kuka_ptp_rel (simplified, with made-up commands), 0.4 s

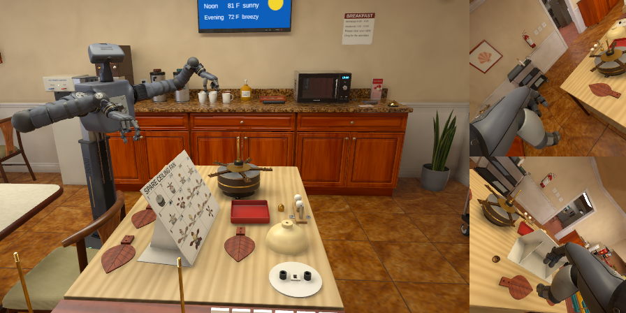R joints 54 83 -42 134 51 -71 44, 489 -344 1064, 29 -19 -94, 96 10 28, 42, tips 15 18 124, 24 75 125, 6 75 125, -10 40 66, -21 39 60. L joints 104 77 -72 112 78 -79 35, 518 374 1176, 18 0 -98, -98 -1 -18, 37, tips 15 -11 124, 15 -82 125, 7 -43 74, -10 -40 66, -22 -39 60. Torso joints 673. Base. Camera 1468 -1405 1437, -39 86 -32, 91 41 -1

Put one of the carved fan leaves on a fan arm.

R: PTP_REL {A1 -0.08, A2 0.42, A3 0.06, A4 0.11, A5 0.18, A6 0.30, A7 0.02}
L: PTP_REL {A1 0.04, A2 -0.18, A3 0.04, A4 -0.03, A5 -0.05, A6 -0.09, A7 0.13}
L: GRIP(37.4)
SET_base({forward 0.6, left 0.0, turn_left 2.93})
